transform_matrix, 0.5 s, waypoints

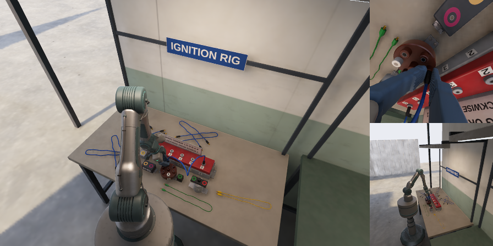R 441 -79 87, 9 -39 -92, 99 16 3, 12. Base. Camera -274 -226 1179, 70 4 -71, 7 -100 2
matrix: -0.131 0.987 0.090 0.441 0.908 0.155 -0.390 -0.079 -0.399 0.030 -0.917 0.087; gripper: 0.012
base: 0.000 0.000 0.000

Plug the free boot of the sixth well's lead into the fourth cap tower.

matrix: -0.131 0.987 0.091 0.441 0.907 0.156 -0.390 -0.079 -0.399 0.032 -0.916 0.087; gripper: 0.027
